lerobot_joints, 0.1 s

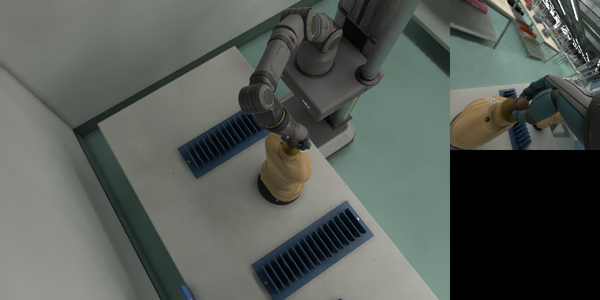R joints -8 35 36 49 17 99 -83, 408 286 405, 0 0 -100, -57 82 0, 27, tips 13 19 105, 18 58 106, 4 58 106. Torso joints 484. Base. Camera 714 523 1302, -15 -33 -93, -84 54 -6
{"j1.pos": -8.0, "j2.pos": 34.9, "j3.pos": 36.1, "j4.pos": 49.1, "j5.pos": 17.3, "j6.pos": 98.7, "j7.pos": -83.4, "grip.pos": 34, "thumb_x.pos": 12.6, "thumb_y.pos": 18.6, "thumb_z.pos": 105.1, "index_x.pos": 17.8, "index_y.pos": 58.4, "index_z.pos": 105.9, "middle_x.pos": 3.5, "middle_y.pos": 58.5, "middle_z.pos": 105.9, "t1.pos": 484.3, "forward.pos": 0.0, "left.pos": 0.0, "turn_left.pos": 0.0}

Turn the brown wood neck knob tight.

{"j1.pos": -4.9, "j2.pos": 29.2, "j3.pos": 35.4, "j4.pos": 57.6, "j5.pos": 19.9, "j6.pos": 91.0, "j7.pos": -78.4, "grip.pos": 15, "thumb_x.pos": 13.1, "thumb_y.pos": 25.5, "thumb_z.pos": 103.0, "index_x.pos": 17.8, "index_y.pos": 54.0, "index_z.pos": 104.3, "middle_x.pos": 3.5, "middle_y.pos": 56.8, "middle_z.pos": 105.2, "t1.pos": 484.4, "forward.pos": 0.1, "left.pos": -0.1, "turn_left.pos": 0.0}
